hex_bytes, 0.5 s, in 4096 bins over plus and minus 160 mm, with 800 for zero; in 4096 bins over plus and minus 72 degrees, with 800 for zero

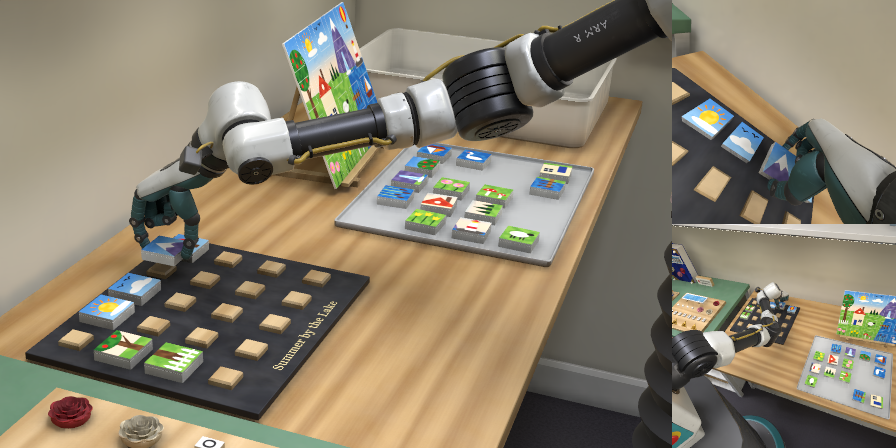R -213 629 1282, 0 100 0, -94 0 34, 30, tips 15 16 124, 15 77 125, 6 45 64, -10 43 57, -22 42 51. Base. Camera 686, 1 42 91, 100 -3 0

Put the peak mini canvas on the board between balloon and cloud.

7FC82782680780A818D9F800800800800800800800800800800800800800800800800800800
